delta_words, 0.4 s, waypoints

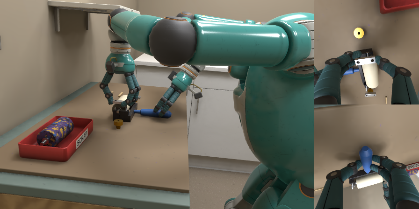R 28 275 853, -55 83 -13, -9 -21 -97, 18, tips 0 -18 144, 12 19 146, -12 15 145. L -101 234 793, 1 100 -1, -96 1 29, 36, tips 0 27 145, 12 -19 145, -12 -32 147. Base. Camera 309, 2 29 96, 100 -7 0

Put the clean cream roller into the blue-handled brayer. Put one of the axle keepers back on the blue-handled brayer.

R right 0 close 14t500509497i500491497m500495498 L down 3 tipaway 0 close 15t500490497i500500500m500515497
